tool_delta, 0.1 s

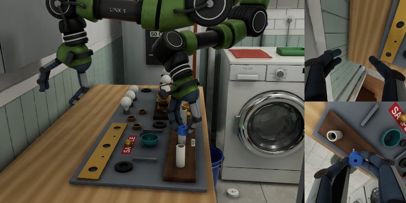R 86 360 807, 0 100 1, -62 -1 79, 24, tips 0 -21 145, 12 19 146, -12 19 146. L -256 245 787, -47 88 6, 87 48 -11, 66, tips 0 42 146, 12 -41 147, -12 -41 147. Base. Camera 470, 0 33 94, 100 1 0

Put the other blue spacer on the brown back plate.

R501492512501500497485t500510497i500492497m500493498 L500500500500500500501t500501500i500499500m500499500 B500500500
